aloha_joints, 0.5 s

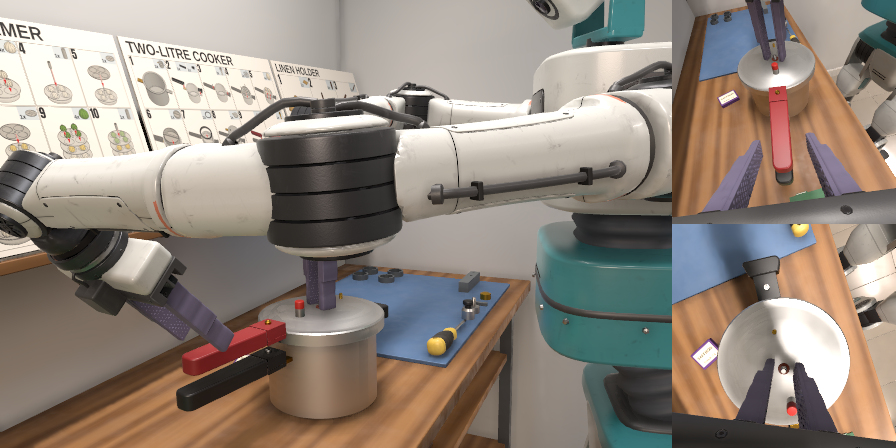R joints 98 18 -96 93 97 -86 27, 445 -33 157, 0 0 -100, -74 67 0, 26. L joints 85 41 -88 58 -48 90 -94, 526 193 178, -24 -66 -71, -94 34 0, 60. Torso joints 373. Base. Camera 194 789 412, 26 -95 -16, -97 -26 -3
[1.487, 0.723, -1.536, 1.015, -0.832, 1.571, -1.644, 0.47, 1.705, 0.308, -1.678, 1.628, 1.697, -1.500, 0.476, 0.21, 0.373, 0.000, 0.000, 0.000]

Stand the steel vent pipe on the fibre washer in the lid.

[1.437, 0.692, -1.540, 1.048, -0.847, 1.502, -1.642, 0.47, 1.781, 0.464, -1.640, 1.790, 1.760, -1.556, 0.407, 0.21, 0.373, 0.000, 0.000, 0.000]
